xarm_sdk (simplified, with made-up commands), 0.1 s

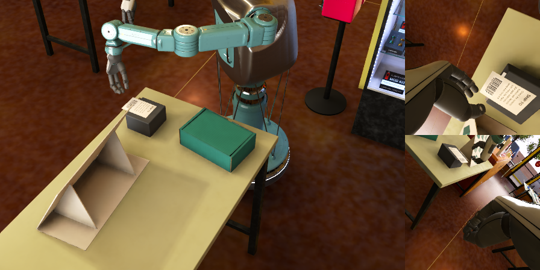R 490 -253 156, 0 0 -100, 64 76 1, 0, tips 14 42 124, 22 51 125, 4 49 125. L 631 169 149, -12 79 -61, -44 51 74, 26, tips 15 -26 124, 21 -67 125, 4 -67 126. Base. Camera 858 1677 1385, -24 -66 -71, -94 35 -1
right.set_servo_cartesian([489.9, -253.1, 155.9, 179.7, -0.1, 139.9])
right.set_gripper_position(0)
right.move_thumb(14.4, 41.7, 124.0)
right.move_index(21.8, 50.9, 125.2)
right.move_middle(3.7, 49.5, 124.6)
left.set_servo_cartesian([630.7, 168.9, 149.0, 129.1, 16.4, -158.4])
left.set_gripper_position(231)
left.move_thumb(15.3, -26.3, 124.1)
left.move_index(20.8, -67.3, 125.1)
left.move_middle(4.3, -67.4, 125.5)
base.move(0.0, 0.0, 0.0)

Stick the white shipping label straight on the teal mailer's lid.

right.set_servo_cartesian([489.9, -252.9, 156.1, 179.7, 0.0, 139.9])
right.move_thumb(15.1, 44.0, 122.7)
right.move_index(21.1, 48.6, 124.3)
right.move_middle(3.7, 49.3, 124.5)
left.set_servo_cartesian([630.4, 168.1, 140.5, 129.1, 16.4, -158.6])
left.set_gripper_position(234)
left.move_thumb(15.4, -26.0, 124.0)
left.move_index(20.7, -67.6, 124.8)
left.move_middle(4.3, -67.7, 125.4)
base.move(0.0, -0.1, 0.0)
